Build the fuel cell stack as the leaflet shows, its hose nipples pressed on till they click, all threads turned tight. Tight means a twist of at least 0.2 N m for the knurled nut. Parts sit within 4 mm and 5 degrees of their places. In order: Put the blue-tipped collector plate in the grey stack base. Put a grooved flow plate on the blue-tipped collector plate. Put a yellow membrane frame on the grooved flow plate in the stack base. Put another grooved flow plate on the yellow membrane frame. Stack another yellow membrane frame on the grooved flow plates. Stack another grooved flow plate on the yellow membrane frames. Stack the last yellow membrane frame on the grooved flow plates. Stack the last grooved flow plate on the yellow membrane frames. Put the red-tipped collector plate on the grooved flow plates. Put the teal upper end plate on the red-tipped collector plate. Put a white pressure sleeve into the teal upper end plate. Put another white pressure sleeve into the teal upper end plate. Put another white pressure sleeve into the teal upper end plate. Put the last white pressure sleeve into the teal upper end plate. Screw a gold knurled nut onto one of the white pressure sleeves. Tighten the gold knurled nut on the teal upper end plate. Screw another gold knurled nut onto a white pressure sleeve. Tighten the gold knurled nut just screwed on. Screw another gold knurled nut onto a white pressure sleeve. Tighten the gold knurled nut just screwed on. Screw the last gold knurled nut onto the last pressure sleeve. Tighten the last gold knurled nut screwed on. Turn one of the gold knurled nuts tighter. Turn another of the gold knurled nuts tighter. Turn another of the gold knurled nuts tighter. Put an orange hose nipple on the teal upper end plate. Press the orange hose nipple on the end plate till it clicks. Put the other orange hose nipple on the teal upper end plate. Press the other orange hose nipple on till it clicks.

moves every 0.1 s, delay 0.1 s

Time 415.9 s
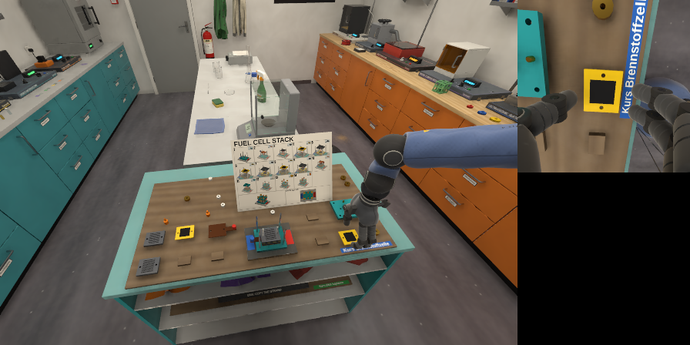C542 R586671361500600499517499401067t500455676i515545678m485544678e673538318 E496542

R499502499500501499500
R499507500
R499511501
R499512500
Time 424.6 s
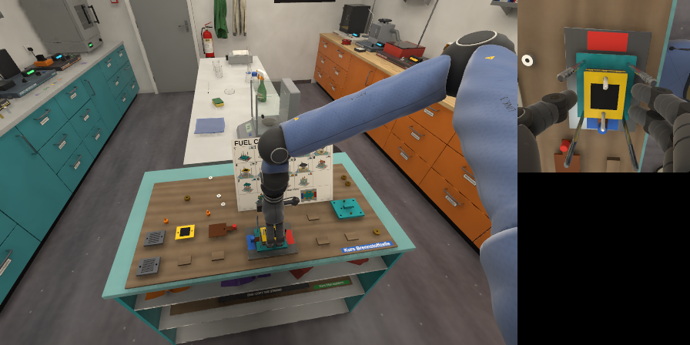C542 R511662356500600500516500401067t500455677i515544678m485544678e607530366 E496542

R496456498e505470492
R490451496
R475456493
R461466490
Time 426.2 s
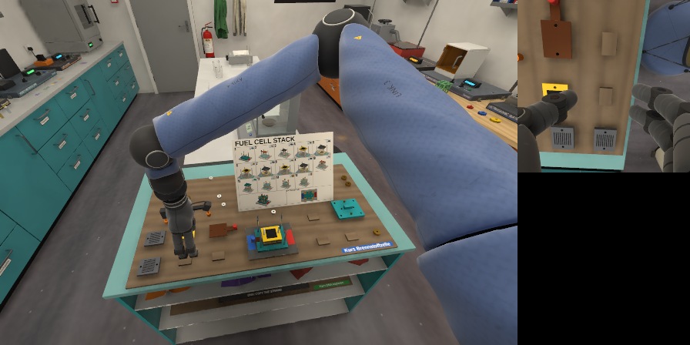C542 R445651339501600499517499401067t500455677i515544678m485544678e541522372 E496542

R448518487e451520493
R449518487e453518491
R451518487e454519489
R454518488e457520488
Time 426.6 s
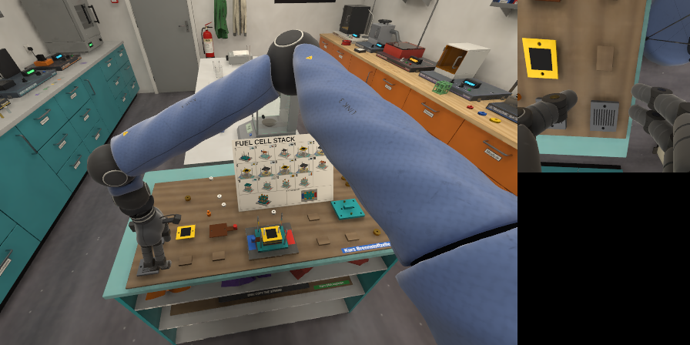C542 R424659333501600499517499401067t500455677i515544678m485544678e519529368 E496542

R463518490e467517490
R473517493
R486513495
R495510498
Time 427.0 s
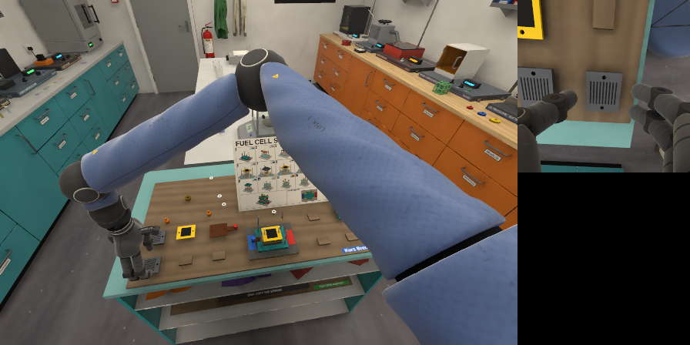C542 R409667329501600499517499401067t500455677i515544678m485544678e503537363 E496542

R500505499
hold
hold
hold
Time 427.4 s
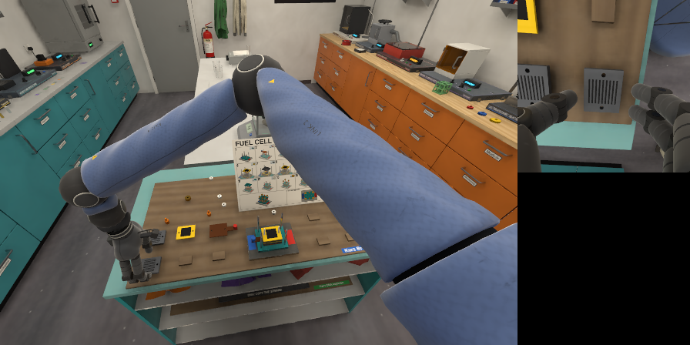C542 R409670329500600499517499401067t500455677i515544678m485544678e501539362 E496542

hold
R501499500
hold
hold
R501499499
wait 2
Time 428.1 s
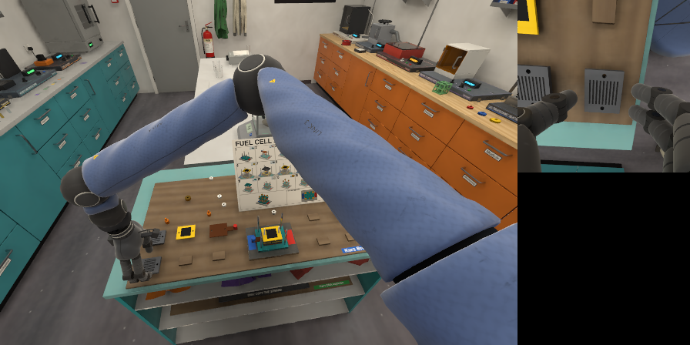C542 R409670329500600500517500401067t500455677i515544678m485544678e502539363 E496542

R500504499
R500509499499500500500
R500512499
R500512499
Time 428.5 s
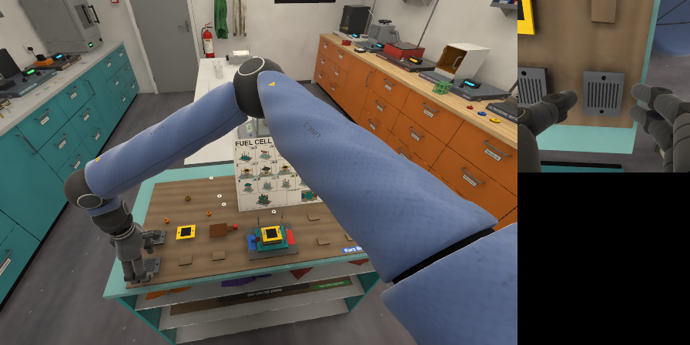C542 R409672329500600499517499401067t500455677i515544678m485544678e502540363 E496542

R500510499
R500507499
R500503499
hold
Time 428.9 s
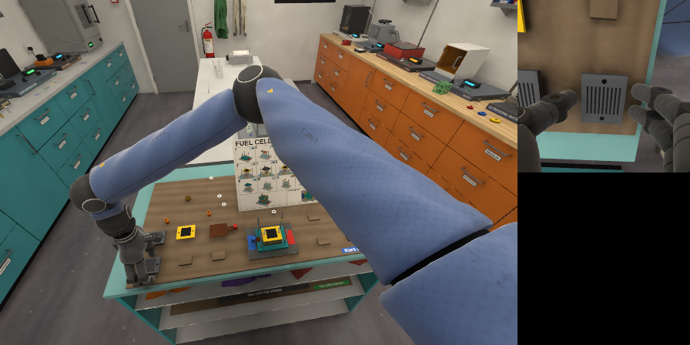C542 R409676329500600498517498401067t500455677i515544678m485544678e501544363 E496542

hold
Rt500504500i500496500m500496500
Rt500505500i500495500m500495500
Rt500505500i500495500m500495500
Rt500505500i500495500m500495500
Rt500505500i500495500m500495500
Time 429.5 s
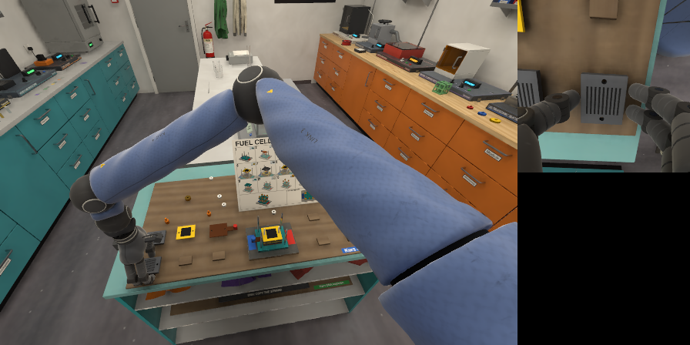C542 R409677329500600499517499401059t500459677i515540678m485540678e501544363 E496542

Rt500505500i500495500m500495500
Rt500501500i500499500m500499500
Rt500504499i500498499m500497499
Rt500508498i500495499m500495499
Rt500511497i500492498m500492498
hold
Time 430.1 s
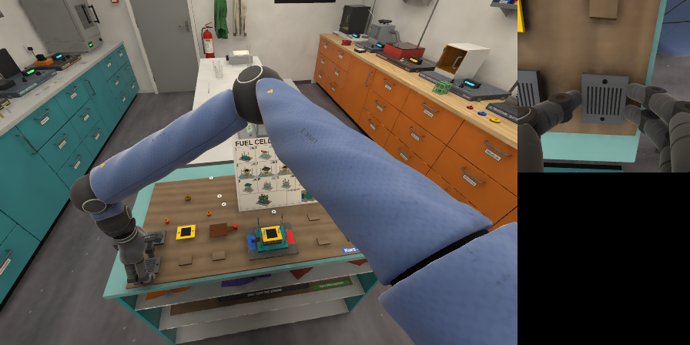C542 R409677329500600499517499401053t500462677i515537678m485537678e501544363 E496542

Rt500510498i500492499
Rm500492499
hold
hold
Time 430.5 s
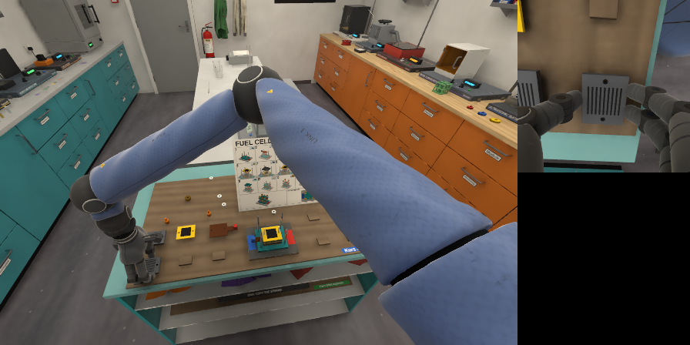C542 R409677329500600499517499401051t500463676i515537678m485537678e501544363 E496542

R501495499
R502489500
R510484502
R519481504
